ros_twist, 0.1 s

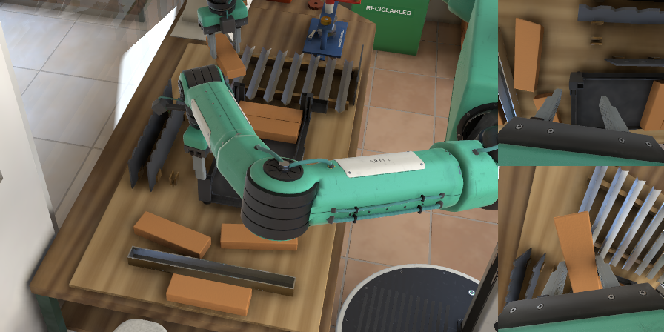R 695 -179 153, -4 -4 -100, -79 -61 5, 50. L 610 188 135, -1 -6 -100, -7 -100 6, 66. Base. Camera 252 1129 1121, 19 -68 -71, -96 -29 2

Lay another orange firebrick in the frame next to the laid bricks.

right_twist: {linear: {x: -0.120, y: 0.142, z: 0.005}, angular: {x: -0.01, y: 0.05, z: 0.68}}
right_gripper: {position: 0.040}
left_twist: {linear: {x: 0.066, y: 0.225, z: -0.042}, angular: {x: 0.09, y: -0.10, z: -0.17}}
left_gripper: {position: 0.066}
cmd_vel: {linear: {x: 0.000, y: 0.000}, angular: {z: 0.00}}
